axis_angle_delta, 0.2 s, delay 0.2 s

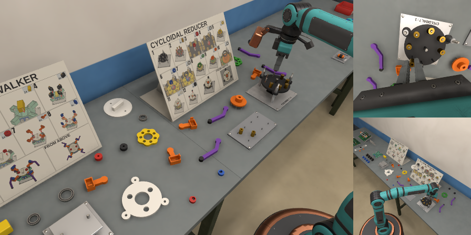R 661 -87 112, 0 1 -100, -67 75 0, 13. Base. Camera -38 772 741, 63 -36 -69, -43 -90 7

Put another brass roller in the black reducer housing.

position: 0.0 0.0 -0.6; gripper: 0.0
base: 0.0 0.0 0.0
